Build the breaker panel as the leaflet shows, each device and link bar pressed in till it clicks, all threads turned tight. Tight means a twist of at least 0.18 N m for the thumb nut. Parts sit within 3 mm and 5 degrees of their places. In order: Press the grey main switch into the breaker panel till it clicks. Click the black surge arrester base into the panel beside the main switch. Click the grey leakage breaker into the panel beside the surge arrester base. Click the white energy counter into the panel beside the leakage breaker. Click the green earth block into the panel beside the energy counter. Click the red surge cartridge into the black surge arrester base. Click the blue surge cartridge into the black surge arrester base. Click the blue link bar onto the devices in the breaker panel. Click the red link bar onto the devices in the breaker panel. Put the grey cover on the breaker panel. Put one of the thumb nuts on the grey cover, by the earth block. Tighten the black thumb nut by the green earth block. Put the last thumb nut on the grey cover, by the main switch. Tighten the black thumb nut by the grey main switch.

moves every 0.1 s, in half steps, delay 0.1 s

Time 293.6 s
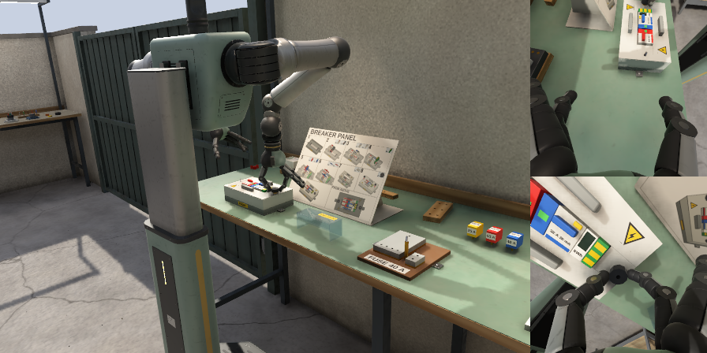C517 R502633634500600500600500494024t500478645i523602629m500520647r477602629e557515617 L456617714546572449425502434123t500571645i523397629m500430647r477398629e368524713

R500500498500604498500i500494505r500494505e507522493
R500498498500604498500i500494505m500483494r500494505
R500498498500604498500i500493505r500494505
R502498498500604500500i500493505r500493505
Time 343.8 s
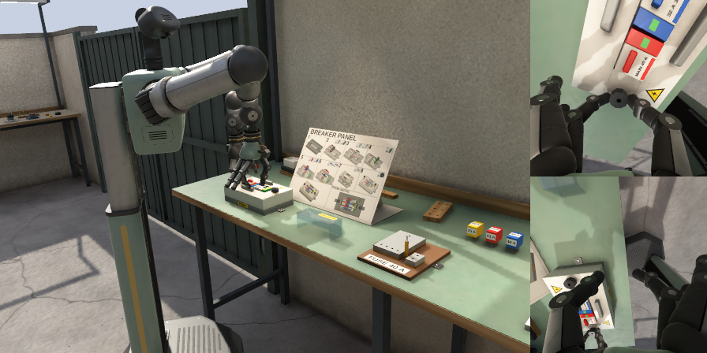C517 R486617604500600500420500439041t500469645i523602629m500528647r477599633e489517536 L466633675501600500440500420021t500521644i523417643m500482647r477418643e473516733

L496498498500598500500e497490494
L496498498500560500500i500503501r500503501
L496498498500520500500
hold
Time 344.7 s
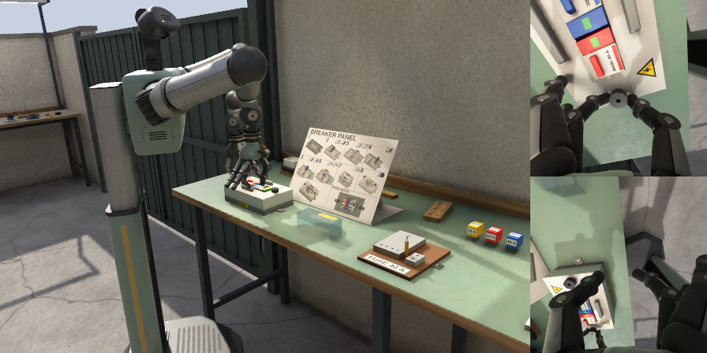C517 R486617604500600500420500439041t500469645i523602629m500528647r477599633e489517536 L466633675500600500404500473021t500520645i523422645m500481647r477422645e473514731

L498498498500484500500
L498500500498452500500t500501500m500500499
L498500500498418500500t500502500
L498500502500402500500t500506499i500498499m500496499r500498499e502508504
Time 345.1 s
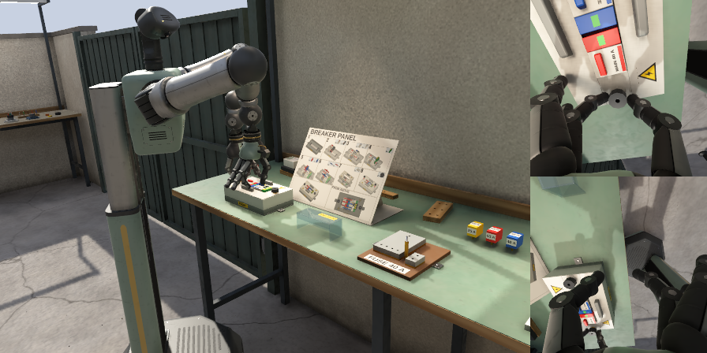C517 R486617604500600500420500439041t500469645i523602629m500528647r477599633e489517536 L466633674500600500410500456025t500522645i523422645m500478647r477422645e473515732

L496500502500398500500t500507500i500488494m500494500r500488494
L496498500498396500500t500505500i500483491m500494500r500486492
L498498500498396498500i500484490m500497500r500486492e499508506
L498498502500396498500i500489492r500487491
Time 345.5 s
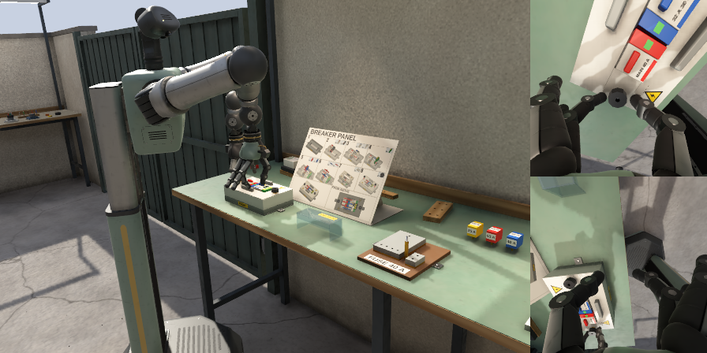C517 R486617604500600500420500439041t500469645i523602629m500528647r477599633e489517536 L466633675500600500464500407036t500527645i523412640m500474647r477413641e473517734

L498500500500398500500i500491493m500501500r500489492
L498500500498398500500r500492493e499510506
L498498500498398500500i500496496
L498498500500396500500
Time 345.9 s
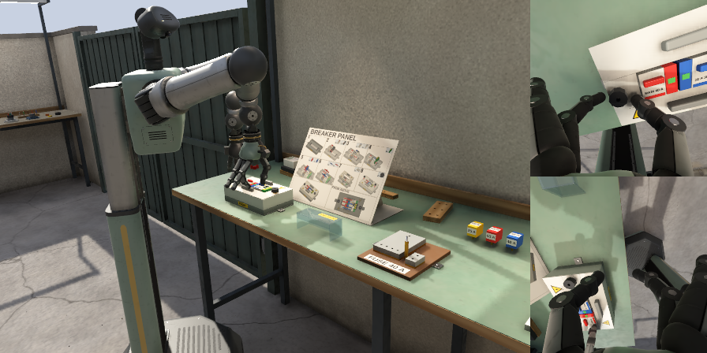C517 R486617604500600500420500439041t500469645i523602629m500528647r477599633e489517536 L466633675500600500539500408037t500527645i523399631m500473647r477400632e473519734

L498498500500396500500i500499499r500498499e501508506
L498500500498398500500i500496496
L498500500498396498500i500496496e499506508
L498498500500400500500i500496496
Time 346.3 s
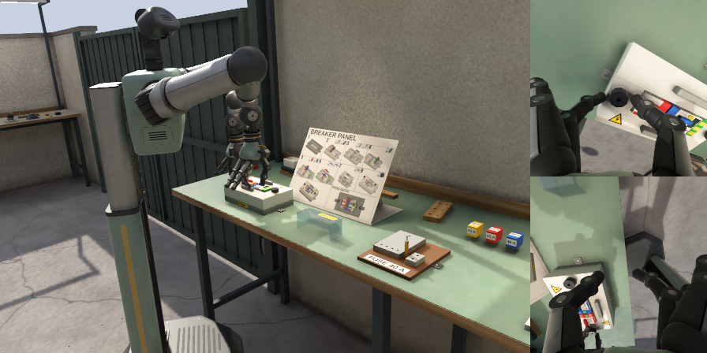C517 R486617604500600500420500439041t500469645i523602629m500528647r477599633e489517536 L466633675500600500593500462036t500527645i523400632m500473647r477397629e473521736

L498498500500398500500
L498500500500398500500
L498500500498398500500t500498500i500497497m500502500e499506506
L498498502498398500500t500495500m500505500
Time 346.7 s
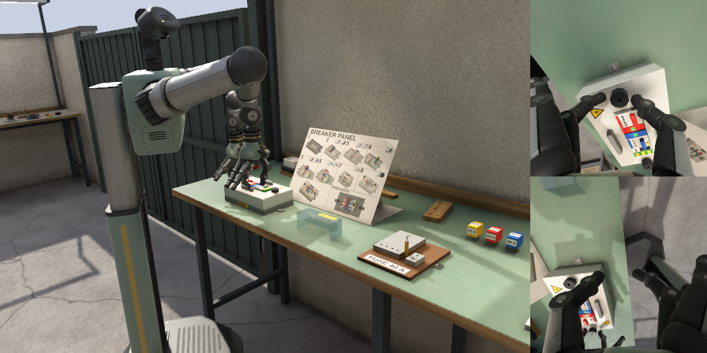C517 R486617604500600500420500439041t500469645i523602629m500528647r477599633e489517536 L466633675500600500596500528036t500527645i523400632m500473647r477397629e473523736

L498498502500404498500m500505500
L496500500500442500500t500495500m500505500
Lt500495500m500505500
L498498500500502500500t500500501m500505500
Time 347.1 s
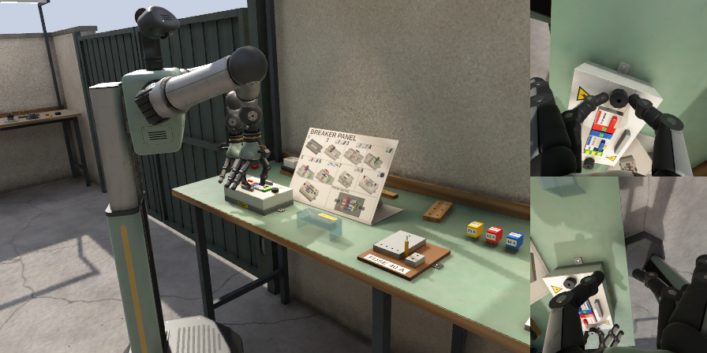C517 R486617604500600500420500439041t500469645i523602629m500528647r477599633e489517536 L466633675500600500555500583028t500524645i523401632m500478647r477397629e473524737

L498498500500512500500t500501500m500505500
L498498500500546500500t500497499i500497497m500504499
L498500500502584500500t500492497i500499499m500510496r500503502e502490496
L498500500502602500500t500487495i500502502m500516493r500506505
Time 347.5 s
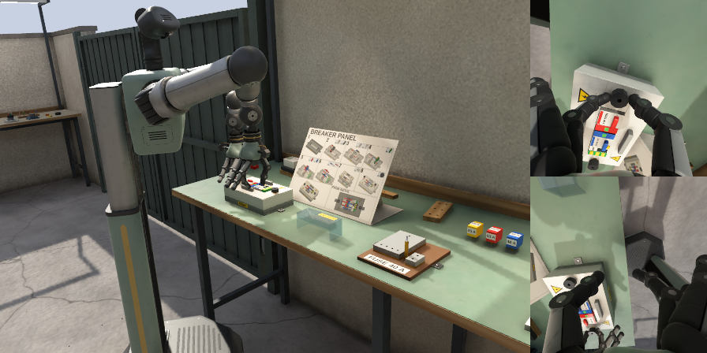C517 R486617604500600500420500439041t500469645i523602629m500528647r477599633e489517536 L466633675500600500565500576024t500523645i523401632m500481647r477397629e473524738

L498498500500602500500t500487496i500505504m500517493r500506505
L498498500500602500500t500487496i500506504m500517493r500506505e500490496
L498498500500604500500i500506504r500506505
L498498500502602500500i500505504r500507505
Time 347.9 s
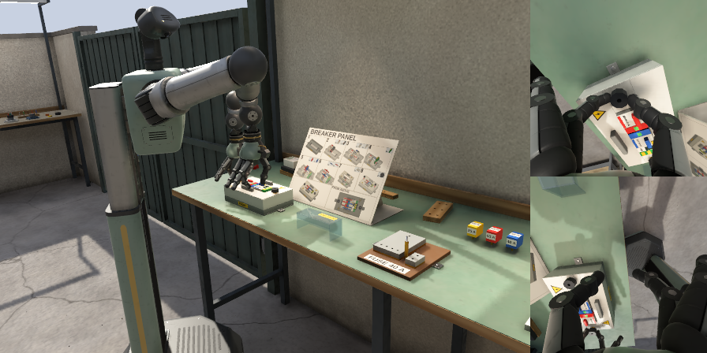C517 R486617604500600500420500439041t500469645i523602629m500528647r477599633e489517536 L466633675500600500600500510021t500521645i523406636m500482646r477403634e473522736

L498498500502602498500i500507504r500507505e499490494
L498498498500604500500
L498498498500602500500r500506504
L498498500500602500500i500505502e499490494
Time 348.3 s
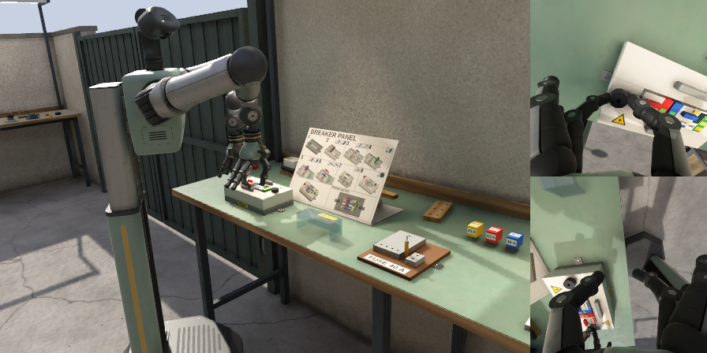C517 R486617604500600500420500439041t500469645i523602629m500528647r477599633e489517536 L466633675500600500584500445021t500521645i523412641m500482646r477410639e473520735

L496498500500602500500t500489496i500505503m500518493
L496498498502604500500i500505503r500501500
L496498498502602500500i500505502
L498498498500602500500i500502501e498490496
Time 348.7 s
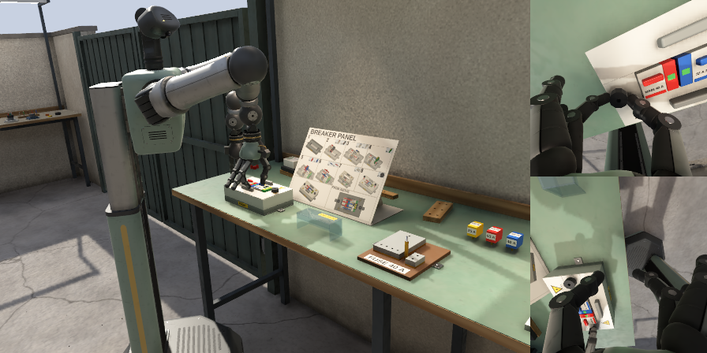C517 R486617604500600500420500439041t500469645i523602629m500528647r477599633e489517536 L466633675500600500522500402021t500520645i523418644m500481646r477415642e473518734

L498498498500604500500r500503501
L496498498500604500500i500501500r500504502
L496498498500602500500e499490494
L498498498502600500500i500501500r500505502
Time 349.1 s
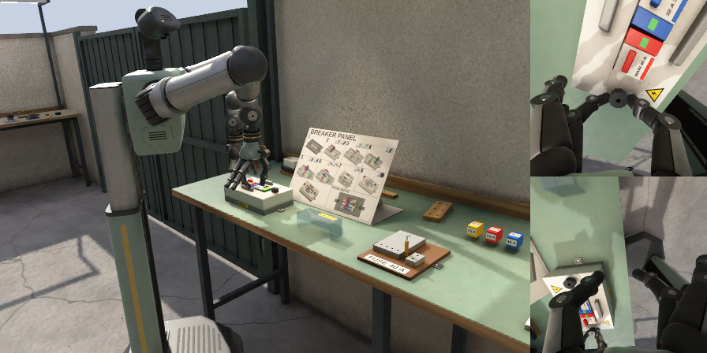C517 R486617604500600500420500439041t500469645i523602629m500528647r477599633e489517536 L466633675500600500447500415021t500520644i523421645m500481647r477417643e473516733

L498498498502594500500
L498498498500560500500
hold
hold
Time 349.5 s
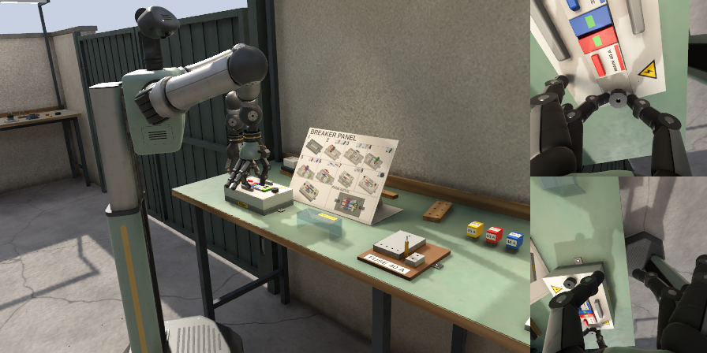C517 R486617604500600500420500439041t500469645i523602629m500528647r477599633e489517536 L466633675500600500405500469021t500520644i523423645m500481647r477422645e473515731

hold
hold
L496498498500496500500t500495499m500510497
L496498498500494500500t500501500m500501500
L496498498500494500500m500499500
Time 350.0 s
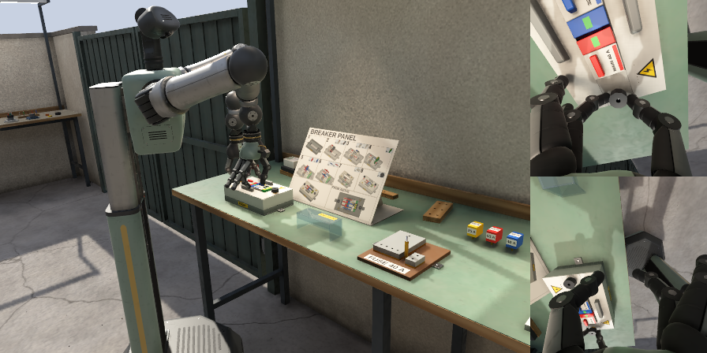C517 R486617604500600500420500439041t500469645i523602629m500528647r477599633e489517536 L466633675500600500404500471021t500520644i523423645m500481647r477422645e473515731

L498498500500486500500t500501500
L498498500500452500500t500501500
L498500500498416500500t500502500m500500499e499506506
L498500502498398500500t500506500i500498499m500496500r500498499
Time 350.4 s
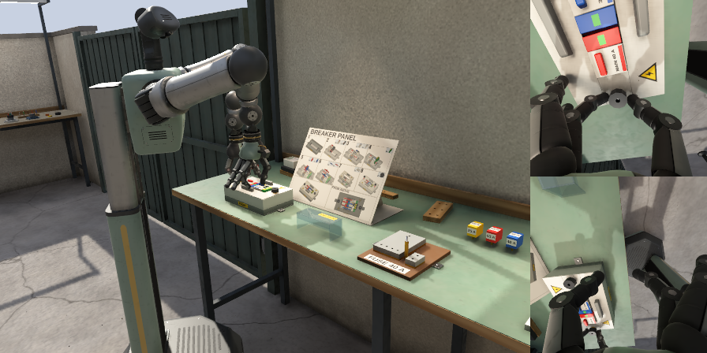C517 R486617604500600500420500439041t500469645i523602629m500528647r477599633e489517536 L466633675500600500407500462025t500521645i523423645m500479647r477422645e473515732

L496498502500396500500t500506500i500488494m500494499r500488494
L496498502500394500500i500486492r500483491e500510504
L498500500498396498500i500486492m500497500r500486492
L498500500498396498500i500487491m500499500r500487491
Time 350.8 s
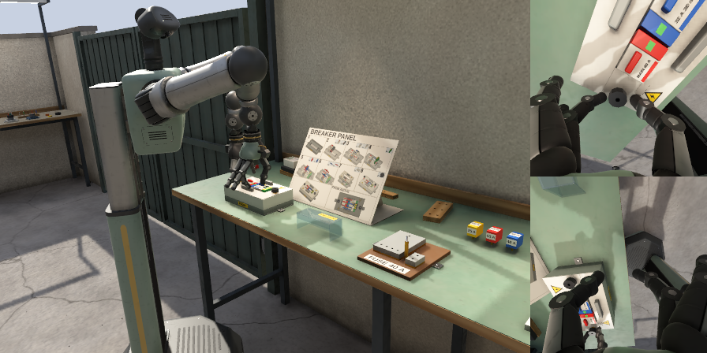C517 R486617604500600500420500439041t500469645i523602629m500528647r477599633e489517536 L466633675500600500467500406035t500527645i523414641m500474646r477413641e473517733

L498498500500396500500i500490493m500501500r500492493e500508504
L498498500500396500500i500491493m500501500r500492493
L498498500500394500500e500506504
L498500500498396500500r500498498
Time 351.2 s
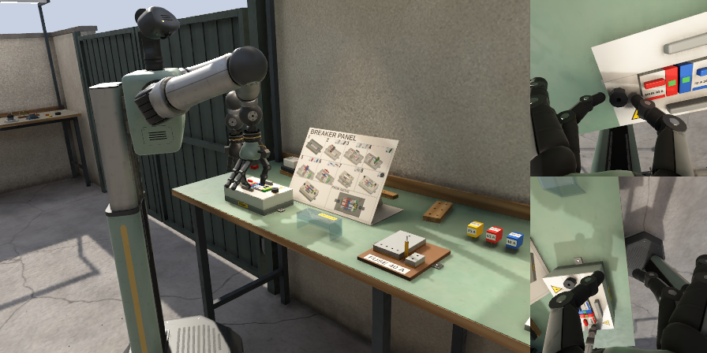C517 R486617604500600500420500439041t500469645i523602629m500528647r477599633e489517536 L466633675500600500544500410037t500528645i523401632m500473646r477402633e473519734

L498500500498396498500
L498500500500396498500i500499499e502506502
L498498500500394500500r500498498
L498498500498394500500
